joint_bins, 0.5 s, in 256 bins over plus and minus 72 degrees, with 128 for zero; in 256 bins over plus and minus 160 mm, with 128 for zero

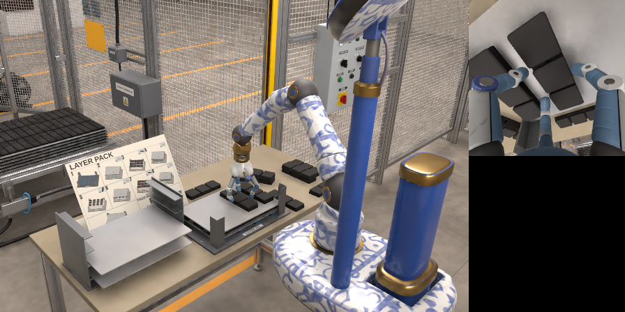R joints 25 45 22 95 -23 44 -23, 555 -77 865, 0 0 -100, 85 52 0, 69, tips 0 -40 146, 44 24 147, -34 16 146. Torso joints 554. Base. Camera -571 1030 1773, 66 -62 -43, -68 -73 1

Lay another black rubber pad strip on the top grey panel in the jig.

154 120 143 130 124 138 82 143 128 128 129 124 127 129 129 129 129 128 128 128 128
